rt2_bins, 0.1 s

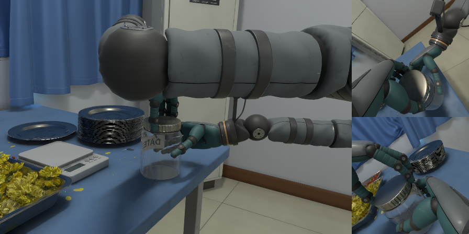R 404 336 68, -26 90 -35, 96 28 0, 87, tips 16 -3 125, 21 99 125, 4 99 126, -13 98 122, -28 96 106. L 401 346 129, 0 -1 -100, -74 67 0, 79, tips 20 -3 125, 20 -96 126, 3 -96 125, -13 -93 122, -27 -91 109. Camera -251 512 316, 93 -28 -25, -28 -96 5

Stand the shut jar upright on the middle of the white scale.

0 128 128 128 128 128 128 63 127 128 128 128 128 128 128 128 128 128 128 128 128 128 128 128 128 129 128 128 115 85 127 128 128 128 128 128 128 128 128 128 128 128 128 128 128
